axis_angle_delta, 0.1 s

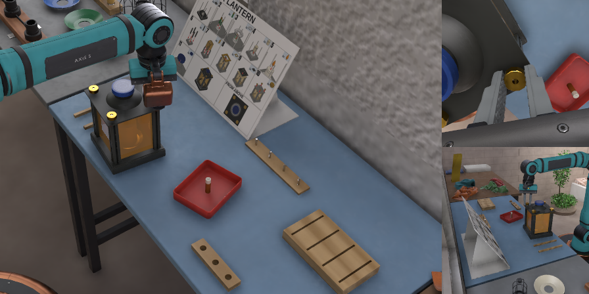R 603 -212 1018, 0 0 -100, 67 -74 0, 22. Base. Camera -427 -956 2105, 63 33 -70, 50 -86 4

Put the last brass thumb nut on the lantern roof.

position: 0.0 0.0 -0.1; rotation: 0.00 0.00 -1.00 34.0; gripper: 0.0
base: 0.0 0.0 0.0
